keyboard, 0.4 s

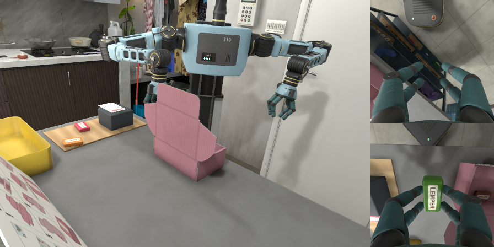R -88 385 963, -2 100 -1, 76 1 -64, 30, tips 18 -22 131, 19 24 131, -19 23 131, -19 -23 131. L 436 372 1013, -20 98 -10, 98 20 5, 33, tips 18 25 131, 19 -25 131, -19 -25 131, -19 24 131. Base. Camera 1334, 3 40 91, 100 -8 0

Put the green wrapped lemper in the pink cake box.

R> d81 s74 k3 e3 j2 x15 L> d1
